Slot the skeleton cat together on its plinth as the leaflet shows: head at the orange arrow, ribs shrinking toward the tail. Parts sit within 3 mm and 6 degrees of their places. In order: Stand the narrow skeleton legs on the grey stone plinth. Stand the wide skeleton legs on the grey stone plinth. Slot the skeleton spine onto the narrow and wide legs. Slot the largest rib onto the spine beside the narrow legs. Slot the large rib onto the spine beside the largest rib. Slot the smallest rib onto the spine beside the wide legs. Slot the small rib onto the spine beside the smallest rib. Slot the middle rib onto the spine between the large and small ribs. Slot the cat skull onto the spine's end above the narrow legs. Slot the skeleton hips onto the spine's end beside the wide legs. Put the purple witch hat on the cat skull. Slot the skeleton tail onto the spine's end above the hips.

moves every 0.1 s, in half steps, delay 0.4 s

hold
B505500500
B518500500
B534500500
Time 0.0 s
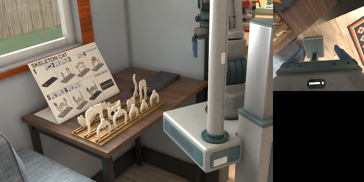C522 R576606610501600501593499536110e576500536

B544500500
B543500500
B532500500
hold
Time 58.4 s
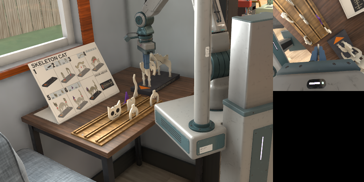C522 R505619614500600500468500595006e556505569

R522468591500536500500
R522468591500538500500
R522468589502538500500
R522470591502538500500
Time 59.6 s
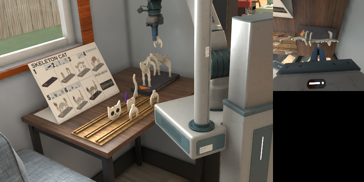C522 R521600673500600501551499586006e554519595

R500532498
R500520500
R500512500
hold
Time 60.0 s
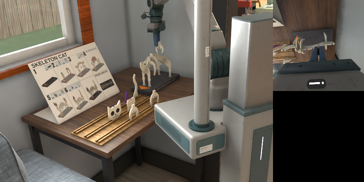C522 R523611681500600501562499578006e553526602

R500502500
hold
hold
hold
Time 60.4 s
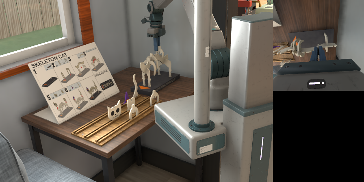C522 R523616681500600502562498578006e552527603

hold
R500502500
R498506500
R498510500
R500510500
R502510498
R502512498
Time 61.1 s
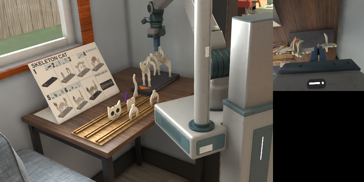C522 R523617681500600502562498579006e552527603

R500512500
R500512500
R500512500
R500512500
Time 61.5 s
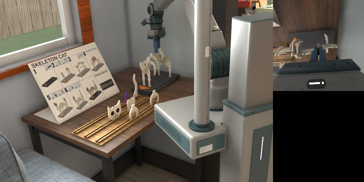C522 R523619680500600502562498579006e552527604

R500512500
R500512500
R500510500
R500506500
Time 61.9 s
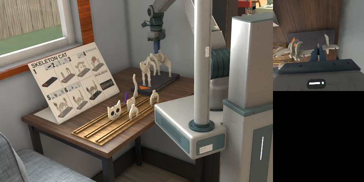C522 R523622681500600502562498579006e552528605

hold
hold
R500502500500500500510
R500502500500500500509
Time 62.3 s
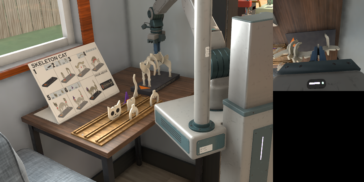C522 R523624681500600502562498579006e552529605

hold
hold
R500496500
R500478500
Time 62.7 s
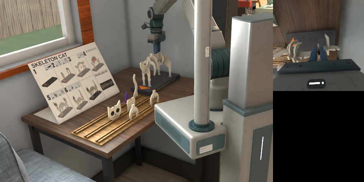C522 R523624680500600502562498579016e552529605

R500456498500496500500
R493438477500488500500
R484434452500476500514
R477450423500468500500
R473478405498464500500
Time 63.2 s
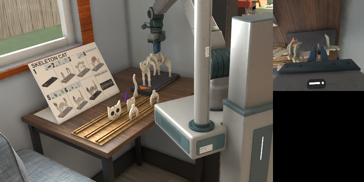C522 R523623681500600502562498579015e552529605

R469502396498462500500
R467514396500460500500
R469520394500460500500
R469520396498462500500
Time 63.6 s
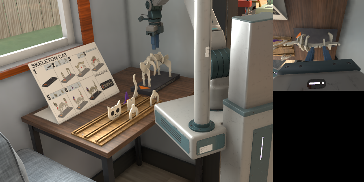C522 R520611671500600502549498587029e553520596

R469520396498462498500
R469520396498462498500
R469520396500462500500
R469518396500462500500
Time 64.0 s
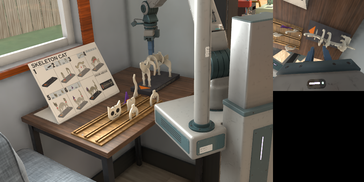C522 R513613650499600502523498597029e554512584

R471518396498460500500
R469520396498460500500
R472520398498462500500
R469520396500462500500
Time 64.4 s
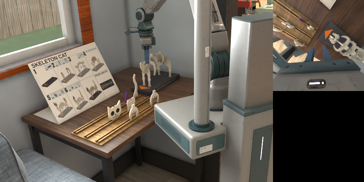C522 R506618628500600501495499600029e554508575

R469520396500462500500
R469522396498462500500
R470526398498462500500
R470532402500462500500
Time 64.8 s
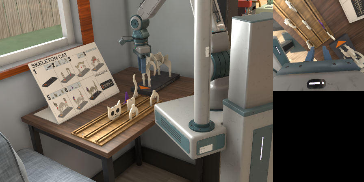C522 R499622606500600500467500594029e552505567

R474544411500464500500
R479554427498470500500
R486558450498476500500
R494556471500484500500
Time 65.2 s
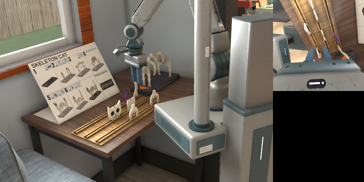C522 R492627584500600500442500581029e549505563

R498546488500490500500
R499534496
R500524500
R502514500
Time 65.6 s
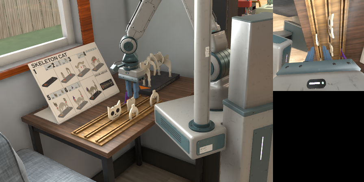C522 R487637569500600500425500566029e539508566

R500506502
hold
hold
R500500498500500500490
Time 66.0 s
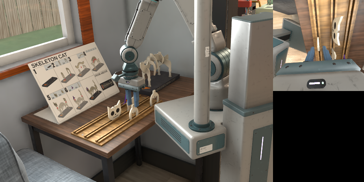C522 R487646567500600500422500562029e532512568

R500500498500500500472
hold
hold
hold
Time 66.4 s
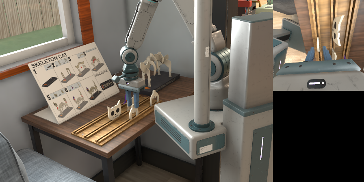C522 R487646567500600500422500562029e531512569

R500496500
R500478500
R501454504500504500500
R506430519500514500500
R512418538500524500500
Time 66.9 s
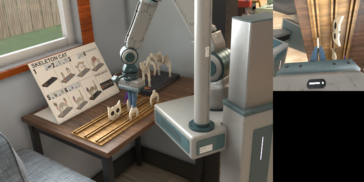C522 R487646567500600500422500562005e531512568

R519422564500530500500
R524434581500536500500
R526448593500538500500
R529460596500538500500
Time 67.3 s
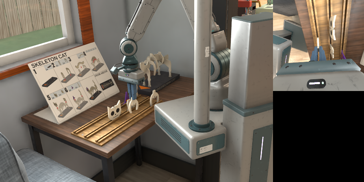C522 R487638568500600500425500566005e539508566

R531466598500538500500
R531466598500540500500
R530466598502540500500
R530466598502540500500
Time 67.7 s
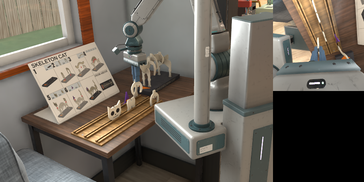C522 R493622586500600500446500584005e551503561

R530466598500538498500
R530466598500538500500
R530468598502538500500
R531468598502538500500
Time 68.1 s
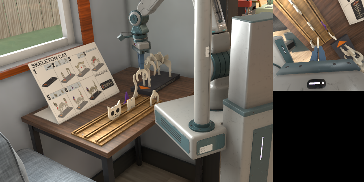C522 R499616604499600500469500595005e555503563

R531466598500538500500
R531466598500540500500
R530468598500540500500
R530468598502538500500
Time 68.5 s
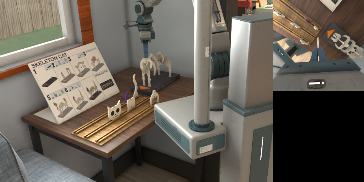C522 R507607627500600501500499600005e556505569

R530472600502538500500
R531480598502538500500
R528502590500536500500
R524524579500534500500
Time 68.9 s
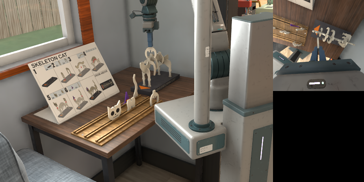C522 R514600648500600500529500596005e556508577

R517544554502526500500
R509552525502516500500
R503546506
R500534500
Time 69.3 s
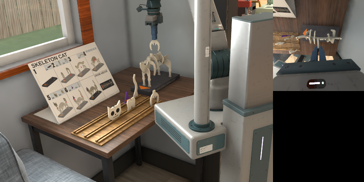C522 R520597665500600501551499586005e555515589

R500524500
R500514500
R500506500
hold
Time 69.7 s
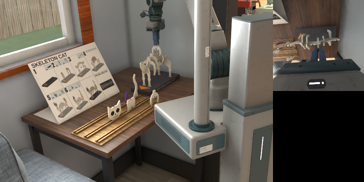C522 R522608673500600501562499578005e554520596

hold
hold
hold
hold
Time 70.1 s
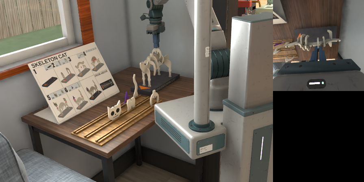C522 R522610673500600501562499579005e554521597

R502502498
R502504498
R502508500
R502512500
R500514500
R500512500
R500510500
R500512500
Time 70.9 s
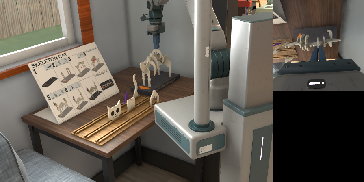C522 R522612673500600502562499579005e554521597

R500512500
R500512500
R502512500
R502512500
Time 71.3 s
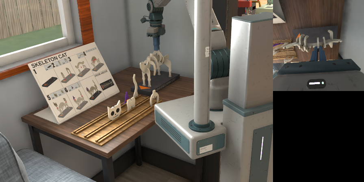C522 R522614673500600501562499579005e554521597

R500508500
hold
hold
R500502500500500500510
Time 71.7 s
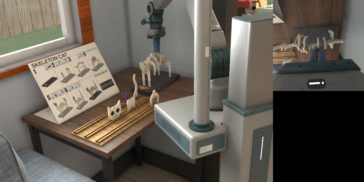C522 R522617673500600501562499579005e553522598

R500502500500500500509
hold
R500486498500498500500
R498464492500492500514
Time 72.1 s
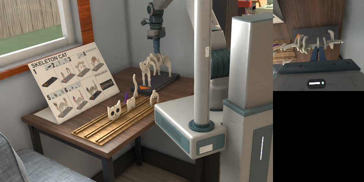C522 R522617673500600502562499579005e553522599

R497456476500480500500
R495466452500470500500
R492486436500464500500
R492502430500462500500
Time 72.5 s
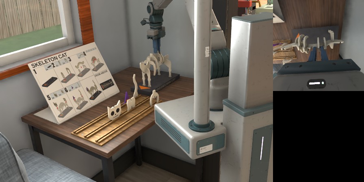C522 R522616672500600501561499579014e553522598

R492514428498460500500
R490518431498460500500
R490518431500462500500
R490518431500462500500
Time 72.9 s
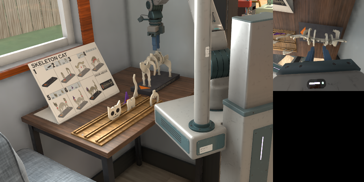C522 R521610662500600502542499591028e556516591

R492518430500462500500
R492518430498462500500
R492518430498460500500
R492518430500460500500
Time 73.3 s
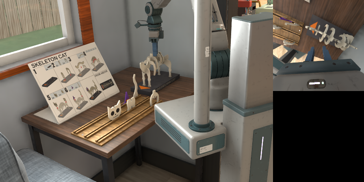C522 R519614647500600501514499599028e557511583

R490518431500462500500
R490518431500462500500
R493520432500462500500
R492522430498462500500
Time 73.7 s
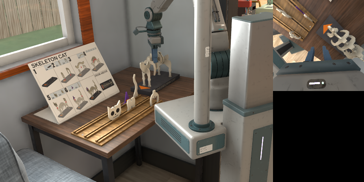C522 R517618633500600501485499599028e558508577

R493524432498462500500
R493530434500460500500
R492540436500460500500
R492550438500462500500
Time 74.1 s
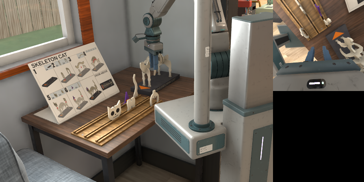C522 R515622620500600501461499592028e559505571

R495558452500468498500
R498558468500474500500
R499550484498482500500
R499538494
